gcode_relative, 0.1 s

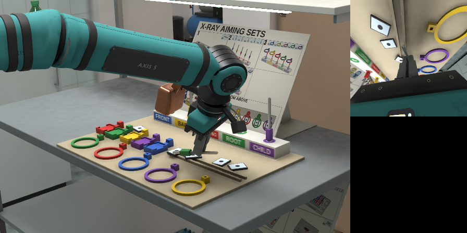R 566 201 60, -8 42 -91, -83 -53 -17, 4. Camera 92 -961 545, 32 90 -31, 94 -35 -4

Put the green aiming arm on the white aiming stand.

G91 G1 X5.9 Y3.6 Z3.1 A-1.4 B-3.3 C2.3 S0.0
